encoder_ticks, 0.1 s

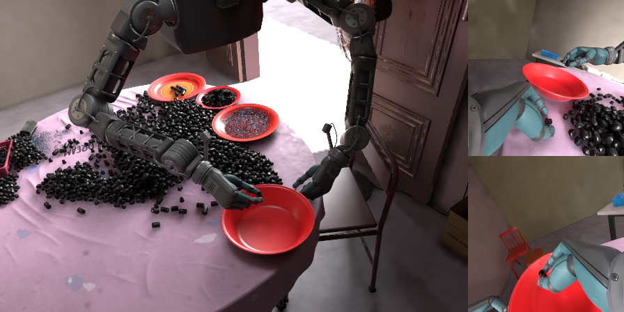R joints 0 47 -19 108 50 -24 63, 550 -218 113, 28 80 -53, 94 -34 0, 3, tips 16 34 124, 16 60 125, 7 45 65, -10 42 58. L joints 75 15 -128 61 20 33 118, 511 -58 14, -50 -59 -63, -75 66 -1, 14, tips 15 -26 124, 15 -68 126, 6 -43 74, -10 -41 66. Torso joints 331. Base. Camera 1154 -585 807, -70 36 -62, 52 85 -9
2046,2585,1829,3275,2611,1775,2765,3,16,34,124,16,60,125,7,45,65,-10,42,58,2904,2213,586,2747,2274,2420,3386,14,15,-26,124,15,-68,126,6,-43,74,-10,-41,66,331,0,0,2048

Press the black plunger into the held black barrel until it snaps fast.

2046,2585,1829,3275,2612,1775,2765,0,17,41,123,16,55,123,7,45,65,-10,43,57,2905,2215,585,2746,2274,2424,3387,14,15,-26,124,15,-67,126,6,-43,74,-10,-41,65,331,0,0,2048
